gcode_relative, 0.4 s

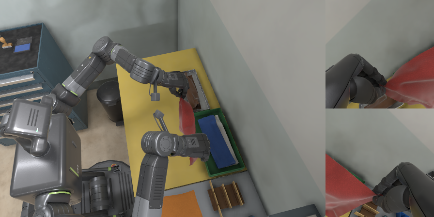R 572 -122 320, 17 0 -98, 98 -1 17, 0, tips 14 40 124, 23 48 125, 4 47 125, -13 46 122, -28 49 109. L 578 116 317, 17 0 -99, -98 1 -17, 0, tips 12 -41 124, 22 -52 126, 4 -48 125, -12 -47 122, -28 -49 109. Base. Camera 431 -357 1037, 7 51 -86, 97 -23 -6

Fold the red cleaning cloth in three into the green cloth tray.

T1 G91 G1 X15.2 Y-1.0 Z-12.4
T2 G91 G1 X15.3 Y1.5 Z-12.5
